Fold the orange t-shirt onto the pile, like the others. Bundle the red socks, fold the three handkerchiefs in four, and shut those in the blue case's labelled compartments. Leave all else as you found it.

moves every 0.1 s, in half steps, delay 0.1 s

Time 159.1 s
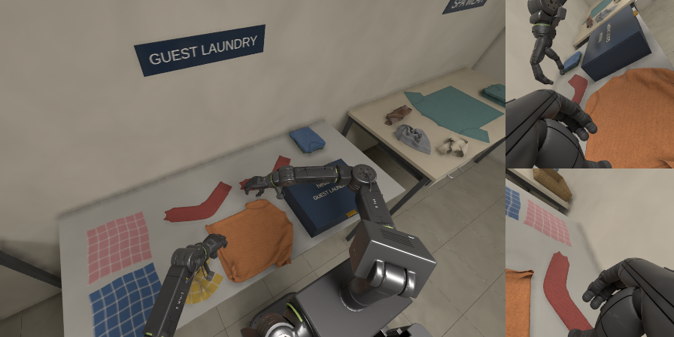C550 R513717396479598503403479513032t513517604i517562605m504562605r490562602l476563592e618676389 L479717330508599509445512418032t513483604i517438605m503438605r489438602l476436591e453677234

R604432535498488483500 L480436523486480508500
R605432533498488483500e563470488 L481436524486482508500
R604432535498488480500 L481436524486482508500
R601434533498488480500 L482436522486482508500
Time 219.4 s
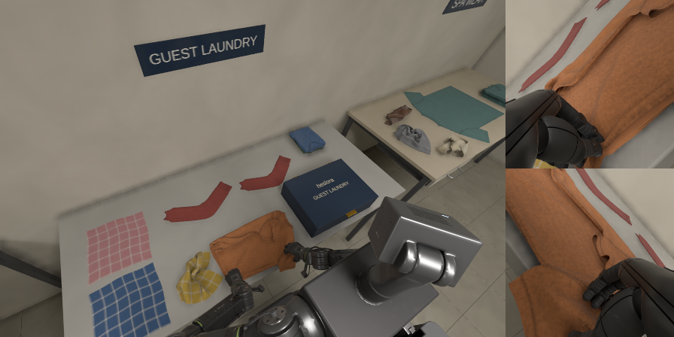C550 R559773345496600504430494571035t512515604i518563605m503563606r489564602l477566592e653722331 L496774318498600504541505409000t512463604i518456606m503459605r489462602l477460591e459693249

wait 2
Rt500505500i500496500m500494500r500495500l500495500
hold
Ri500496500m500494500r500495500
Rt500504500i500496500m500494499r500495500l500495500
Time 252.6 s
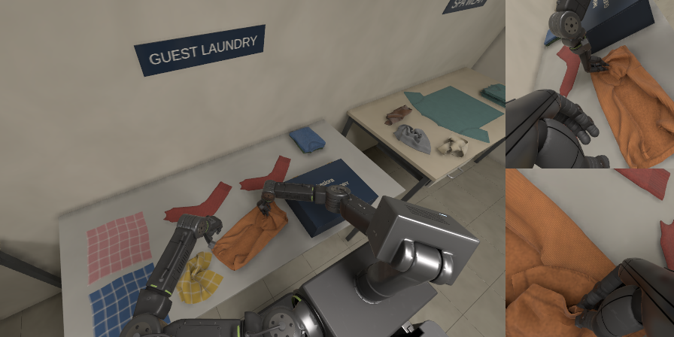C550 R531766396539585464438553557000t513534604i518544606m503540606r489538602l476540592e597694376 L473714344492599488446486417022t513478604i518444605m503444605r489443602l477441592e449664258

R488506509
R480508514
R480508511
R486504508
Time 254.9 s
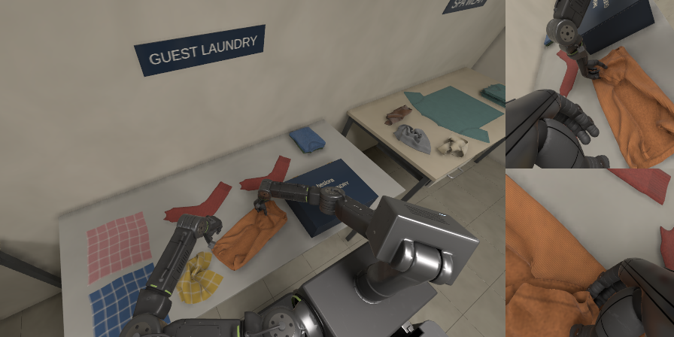C550 R527767398539585464438553558021t513522604i518556605m503556605r490556602l477557592e591694374 L473714344492599488446486417022t513478604i518444605m503444605r489443602l477441592e449664258

Ri500499500
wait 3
R498494503
R492490509
R488484514
R486480517
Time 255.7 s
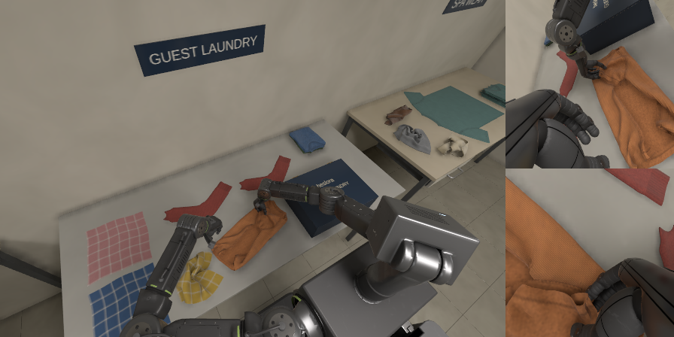C550 R526767400539585464438553557019t513523604i518555605m503555605r490556602l477557592e588693373 L473714344492599488446486417022t513478604i518444605m503444605r489443602l477441592e449664258

R484470516504496505500
R484458512507492508500
R489448507512486516500e532480525
R495438501514482520500
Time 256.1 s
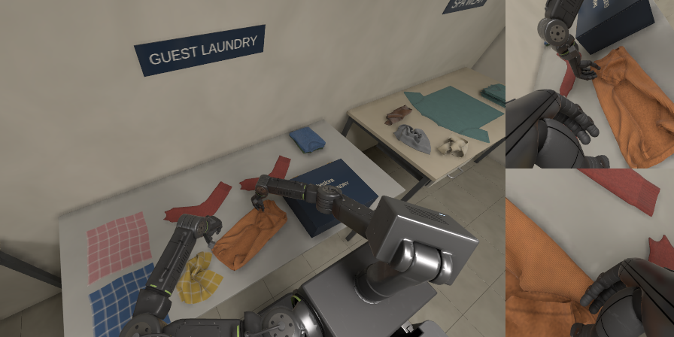C550 R523761402538587467435550557019t513523604i518555605m503555605r490556602l477557592e589690375 L473714344492599488446486417022t513478604i518444605m503444605r489443602l477441592e449664258

R500434496515478522500
R506434490513476521500
R514436487511472520500
R519438483507468520500
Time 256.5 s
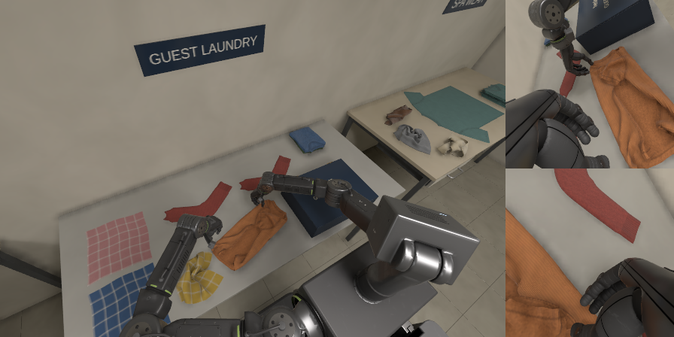C550 R522752402531593478424537552019t513523604i518555605m503555605r490556602l477557592e598688379 L473714344492599488446486417022t513478604i518444605m503444605r489443602l477441592e449664258

R523440484505466519500
R524442482504466516500
R526442483506466517500
R526444483506468517500
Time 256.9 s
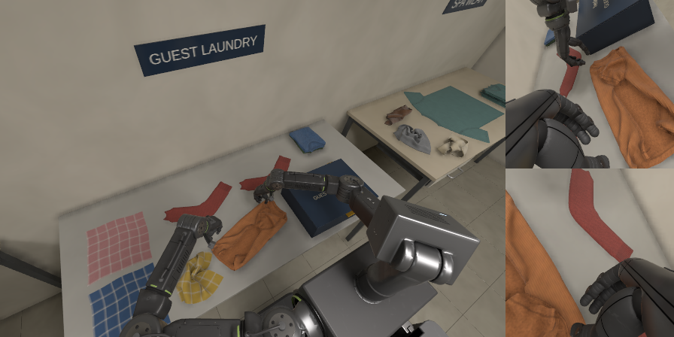C550 R525740400522597490410524535019t513523604i518555605m503555605r490556602l477557592e612685383 L473714344492599488446486417022t513478604i518444605m503444605r489443602l477441592e449664258

R526446483503468518500e552482510
R524450482504468516500e546480508
R521454484504472514500
R517462487503478511500
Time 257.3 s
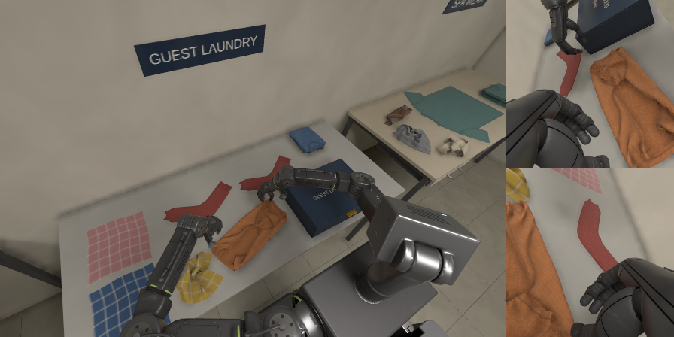C550 R529731397513599497402513517019t513523604i518555605m503555605r490556602l477557592e621681384 L473714344492599488446486417022t513478604i518444605m503444605r489443602l477441592e449664258

R511474493500488507500
hold
hold
hold
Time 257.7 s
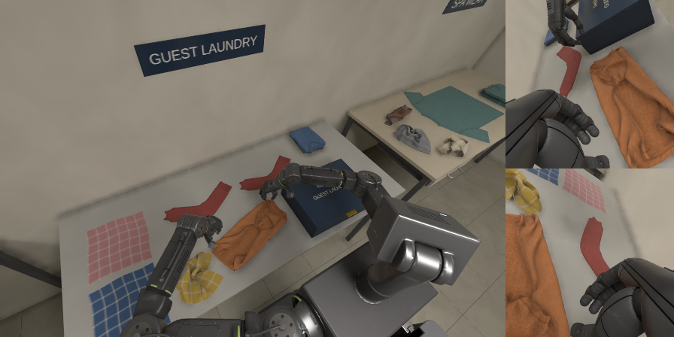C550 R530727396509600499401509510019t513523604i518555605m503555605r490556602l477557592e623680385 L473714344492599488446486417022t513478604i518444605m503444605r489443602l477441592e449664258

hold
R503508499e497510501 L503506499e501510503
R503524499e497524501 L503522499e501524503
R503542499e498542499 L503542499e501542503
R501556498e497552498 L501556498e501550503
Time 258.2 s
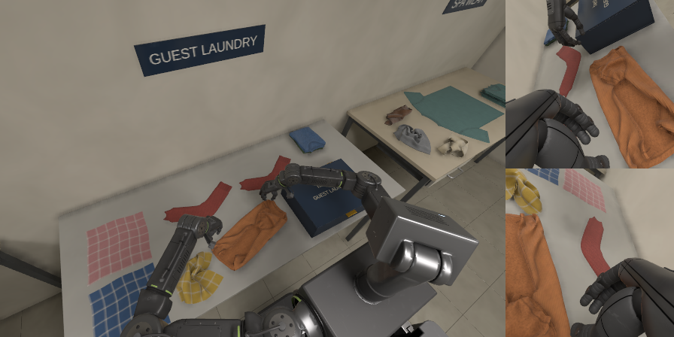C550 R530729396509600499401509510019t513523604i518555605m503555605r490556602l477557592e623684385 L473717344492599489446486417022t513478604i518444605m503444605r489443602l477441592e449667258

R501558498e497554498 L501558498e501552503
R501552498e498550499 L501552498e501550503
R504546498e497548501 L504544498e501548503
R504546498e497550501 L504546498e501550503
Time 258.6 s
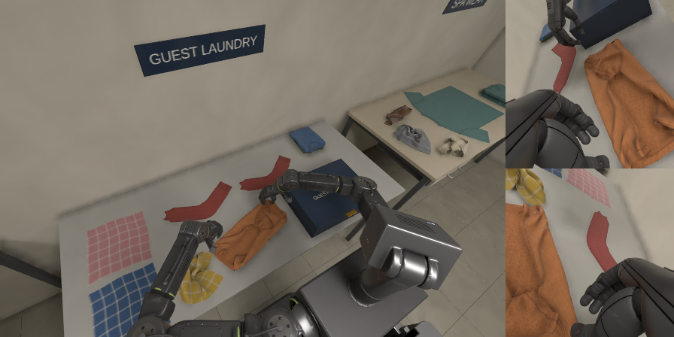C550 R530738396509600499401509510019t513523604i518555605m503555605r490556602l477557592e623691384 L473726344492599488446486417022t513478604i518444605m503444605r489443602l477441592e449674258

R503548499e497550501 L504548498e501550503
R503542499e497548501 L503542499e500548504
R501526498e498534503 L500526500e500538504
Re499518502
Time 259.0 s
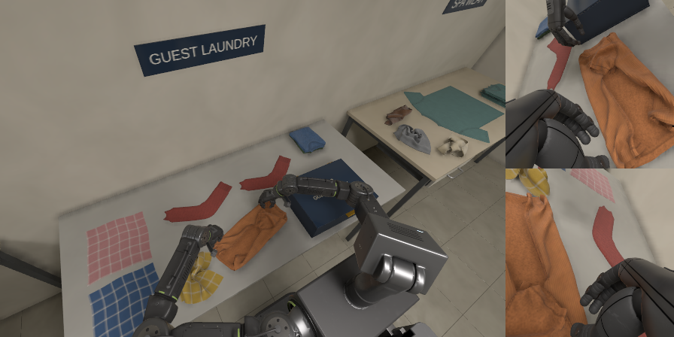C550 R530747396509600499401509510019t513523604i518555605m503555605r490556602l477557592e623699384 L473734344492599488446486417022t513478604i518444605m503444605r489443602l477441592e449683258

L501500498
hold
L504500498
hold
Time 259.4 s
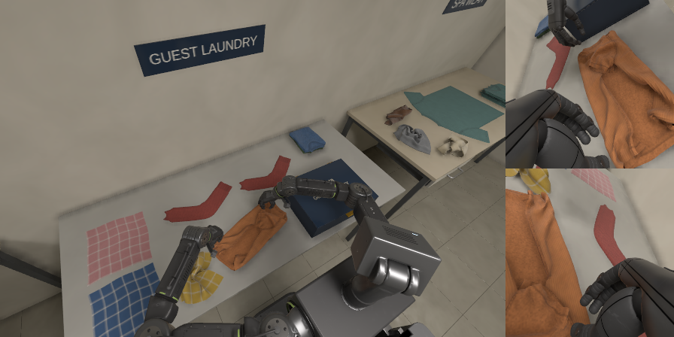C550 R530748396509600499401509510019t513523604i518555605m503555605r490556602l477557592e623702385 L473735344492599489446486417022t513478604i518444605m503444605r489443602l477441592e449685258

Rt500498500i500502500m500502500r500501500l500502500 Lt500501500i500499500m500499500r500499500l500499500
R489500491500498500500t500493500i500507500m500507500r500507500l500508500 L508504493503496499500t500507500i500493500m500493500r500493500l500493500
R472502481497498501500t500488500i500512500m500512500r500512500l500512500 L518512485505490499500t500511500i500489500m500489500r500489500l500489500
R453504470493498500500 L528520475509480496500
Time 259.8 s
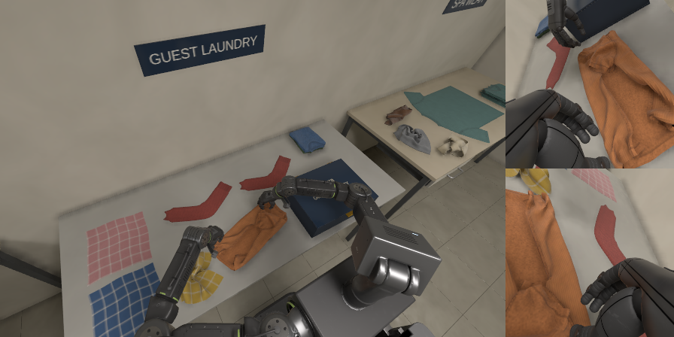C550 R528748395509600498401509509031t513518604i518561605m503561605r490562602l477564592e621702385 L474736343493599490448487415032t513483604i518438605m503438605r489438602l476436592e449685256

R438506464491498499500 L537526468512472495500
R429506459491498499500 L542530464515468495500
R422508455491498499500 L547532463516468496500
R420508454490498501500 L548534461517466494500
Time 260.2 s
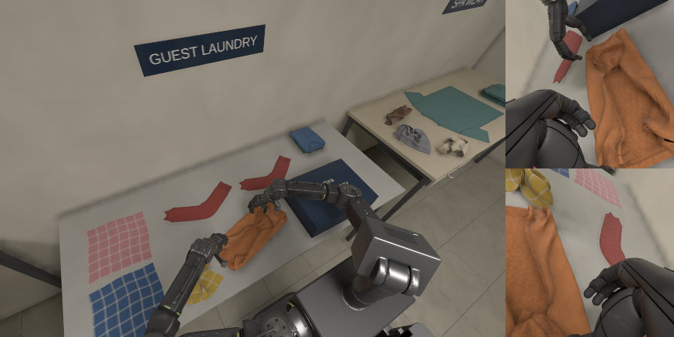C550 R518749389510599493401510508043t513512604i518567605m503567605r490568602l477569592e613703384 L480741338496600495462494408043t513488604i518433605m503433605r489432602l477431592e450686250

R419508453490498501500 L550536462517466494500
R420508451490496501500 L549534464517466494500
R421510449490496501500 L548534465516468496500
R422514448490498501500e419502469 L543534470515470495500
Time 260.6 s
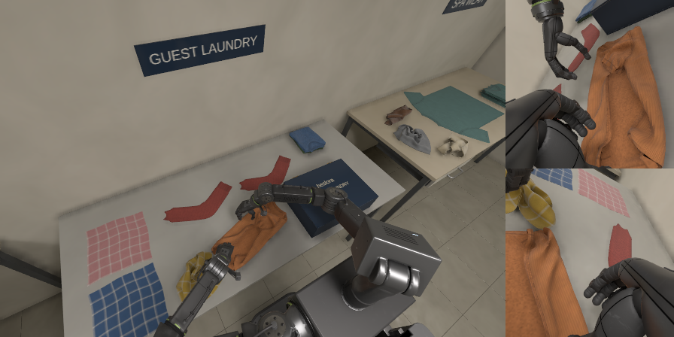C550 R501751380510598486401511505044t513511604i518567605m503567605r490568602l477569592e594706380 L489748331500600507484506401044t513489604i518433605m503433605r489432602l477430592e452688241

R424518444 L538536478514474496500
R427522442496500502500 L529536489511478497500
R432526438 L523536500508484498500
R435532432 L518536506505486499500
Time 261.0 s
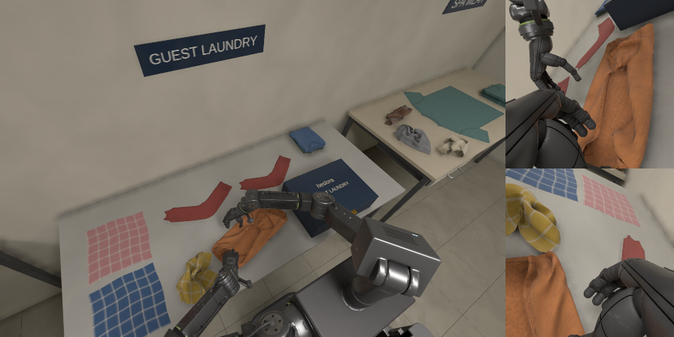C550 R489754371510598482401511504044t513511604i518567605m503567605r490568602l477569592e584706375 L494754329500599513498513401044t513489604i518433605m503433605r489432602l477430592e453691240

R436534431e431500451 L514536508504488500500
R438534432e432492449 L513536510504488500500
R442532436e434492446 L510534510503490502500
R448528442 L510532510503490502500
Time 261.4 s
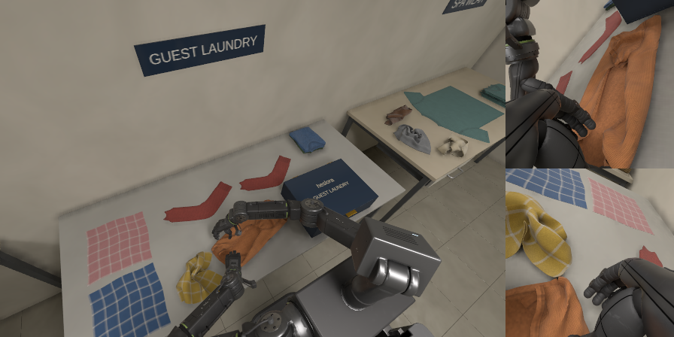C550 R476761358510598482401511504044t513511604i518567605m503567605r490568602l477569592e569706364 L496761331500599516506516401044t513489604i518433605m503433605r489432602l477430592e454698244

R456524449 L509526508503492502500
R470516464 L509518505
R486508480 L505508503
hold
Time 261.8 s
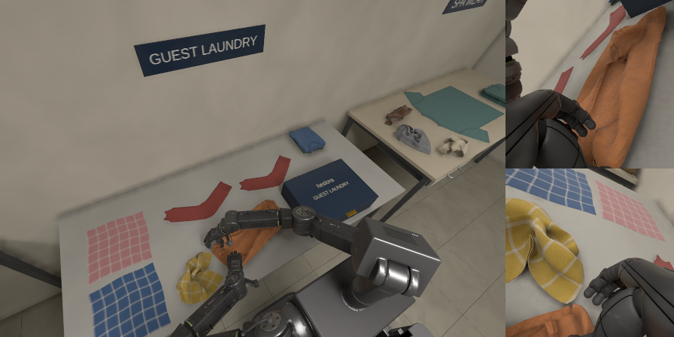C550 R469765351510598482401511504044t513511604i518567605m503567605r490568602l477569592e562707356 L497765332498598518509518402044t513489604i518433605m503433605r489432602l477430592e454702246

L502500501500500500500
R503498499500500500500
hold
hold
